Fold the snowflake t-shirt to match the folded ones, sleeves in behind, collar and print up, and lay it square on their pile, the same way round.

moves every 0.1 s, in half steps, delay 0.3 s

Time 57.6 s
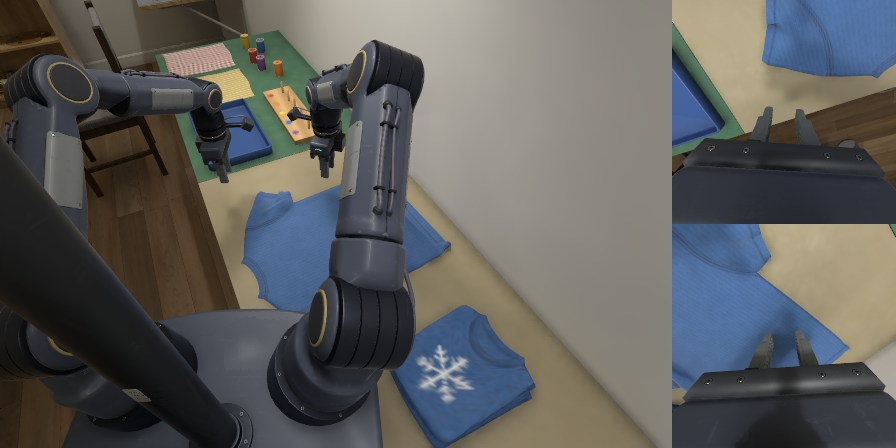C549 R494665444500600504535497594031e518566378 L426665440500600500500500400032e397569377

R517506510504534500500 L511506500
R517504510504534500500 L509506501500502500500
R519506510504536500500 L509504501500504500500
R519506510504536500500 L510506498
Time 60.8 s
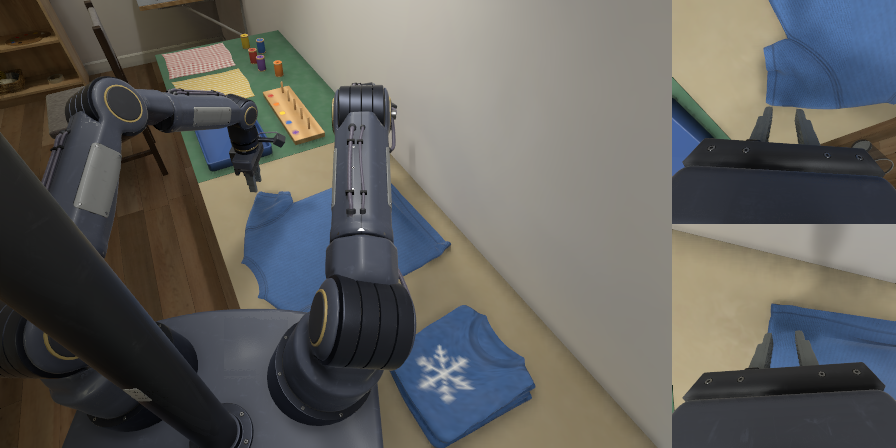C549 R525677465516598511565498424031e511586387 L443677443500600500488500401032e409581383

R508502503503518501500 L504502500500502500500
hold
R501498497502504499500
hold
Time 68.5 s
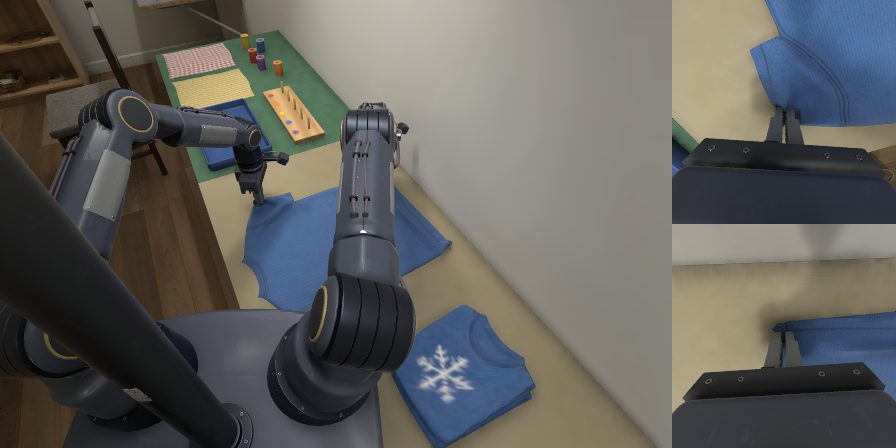C549 R531691465514598510548502413004e515597389 L444690441501600501492501400004e410585384

R501488493505500502500 L509474484504488499500
R501488493505500502500 L508474482504488499500
R503488490505500502500 L510474481504488499500
R503488490506500504500 L510474477504486499500
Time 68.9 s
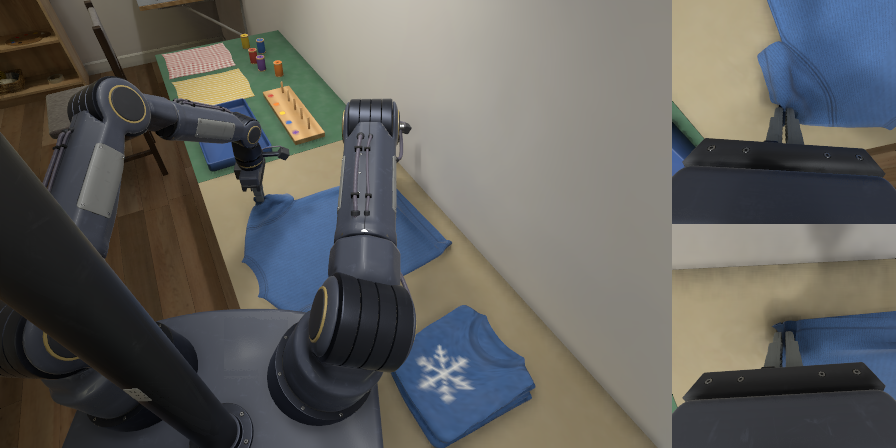C549 R532689464513598514548506413004e515592388 L446685439501600503500503400004e410579382

R504488490506500504500 L511474474502486499500
R504488488505500502500 L513474473502486499500
R504488488505500502500 L514476471504486499500
R504488488506500504500 L515476468504486499500
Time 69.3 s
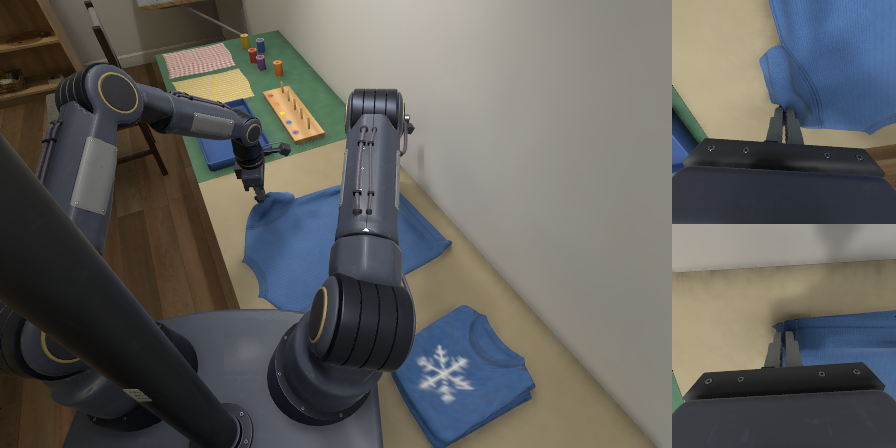C549 R532687463510598518548511413004e517586387 L448679435502600507510507401004e411572379

R506490487506500504500 L515478466504486499500
R506490487508500503500 L516480465504484499500
R505492485508500503500 L517480463504484499500
R507492484506500504500 L519482462504484499500
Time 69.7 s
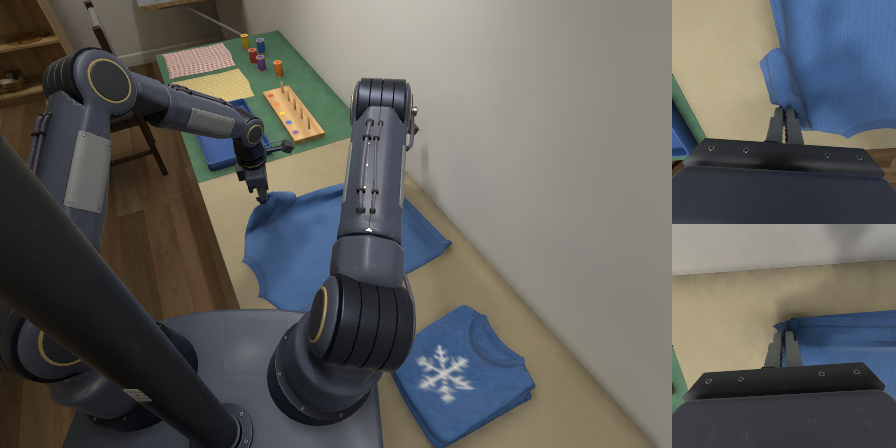C549 R534685461508597522548516413004e519581385 L451674429502600509521509403004e413565375

R507492484505500502500 L519486460503484497500
R507494484505502502500 L520488460503484497500
R506494483508502503500 L520490458504484499500
R506494483508500503500 L522492457506484498500
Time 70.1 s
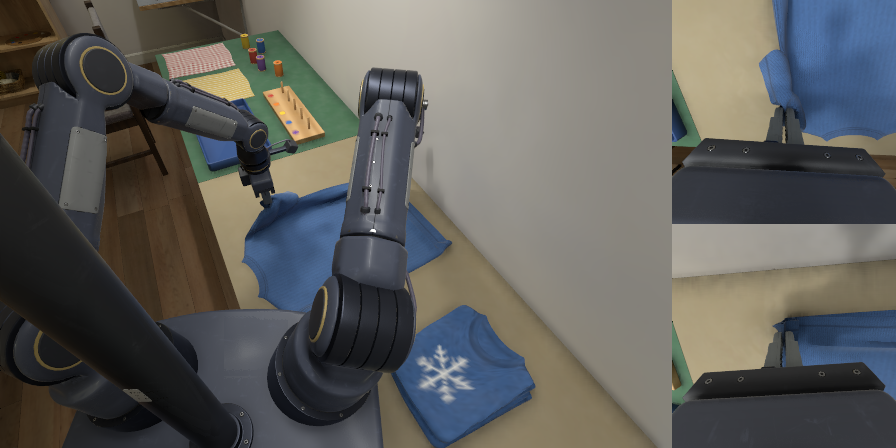C549 R535683458505596527547521414004e522576382 L455670422502599512532511406004e417558370

R507494484508500503500 L522496457506484498500
R507498484506500504500 L522498457504484499500
R509500484506500504500 L520500458504484499500
R504500483508500503500 L519504460504484499500
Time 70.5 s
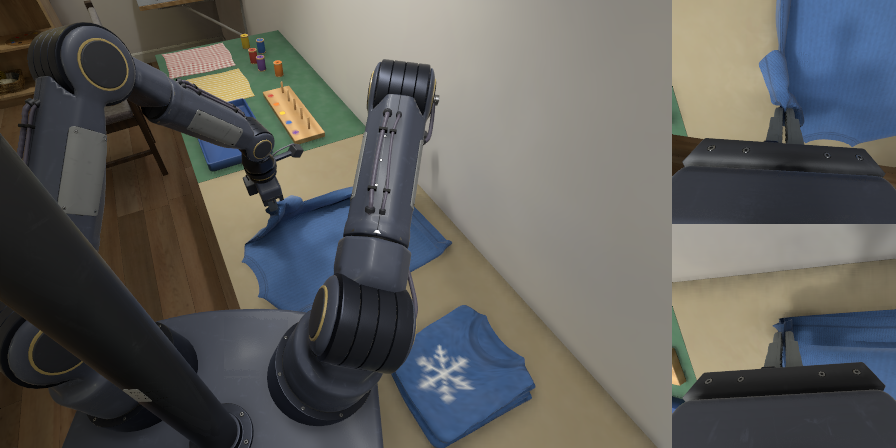C549 R537682455503595531546526415004e525572380 L460668413502599516543513411004e422552365

R504500483508500503500 L519506460504484499500
R505500485506500504500 L517510461504484499500
R506502487506500504500 L517512461504484499500
R506504487507500501500 L517514463504486499500
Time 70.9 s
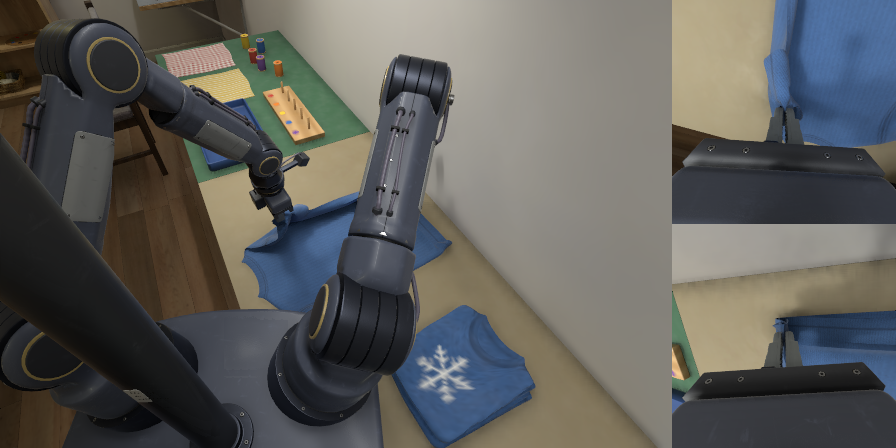C549 R538682452501593536545532417004e530570378 L465668405501598519553515417004e430549359

R506504487507500501500 L516514465504486499500
R503504486506500504500 L513516469506486498500
R504504488506500504500 L513518469504484499500
R504506490506500504500 L512520471504486499500
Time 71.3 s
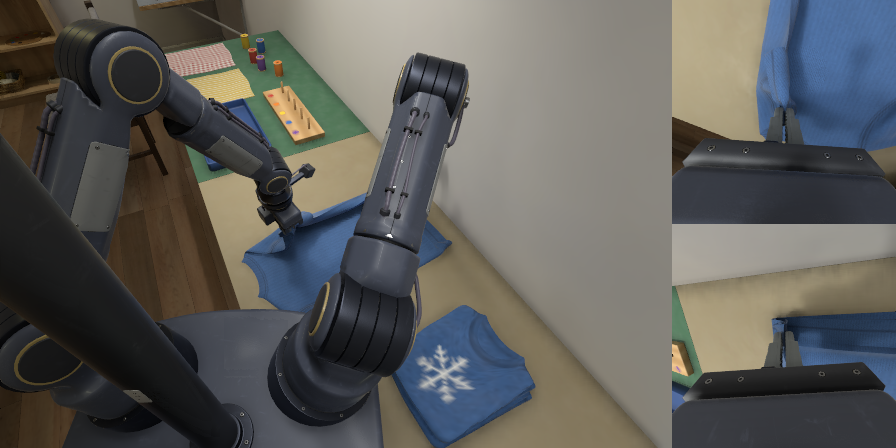C549 R540683450498592540544536418004e535569376 L469670398500598521562517423004e439548353

R503506490505500502500 L511520474504486499500
R503506490505500502500 L507522475504486499500
R501506491507500501500 L508522477504488499500
R503506490506500504500 L508520482503488497500
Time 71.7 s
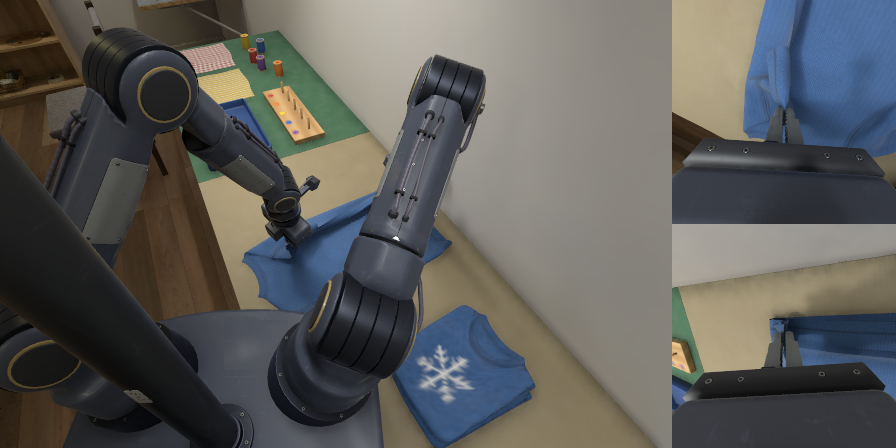C549 R541685447496590544543541420004e540570373 L473675391498597524570519432004e448549348

R501506493506500504500 L508520482503488497500
R502506495505500502500 L507522484504488499500
R500508494505500502500 L505522485504488499500
R500506494505500502500 L502520488504488499500
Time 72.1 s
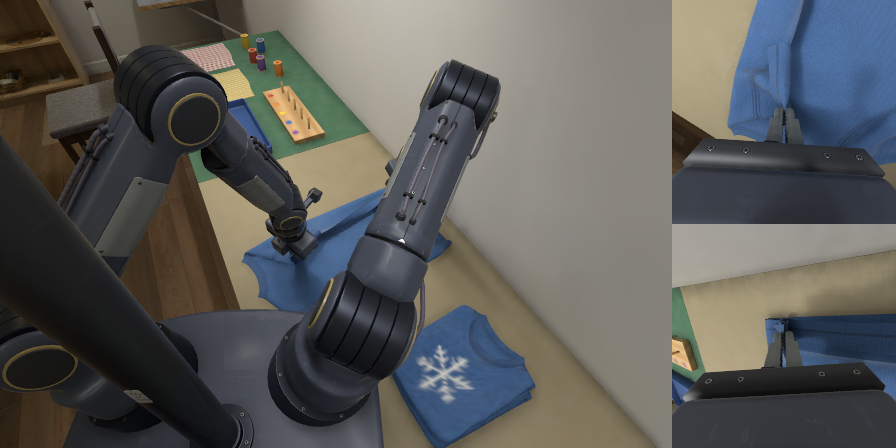C549 R542687446494588548542545422004e545571372 L475680387497596526577519439004e457553343

R500506494 L503518490504490499500
R499506496505500502500 L503518490502492499500
R499506496 L501518493502492499500
R500506496503500503500 L500516494502492499500
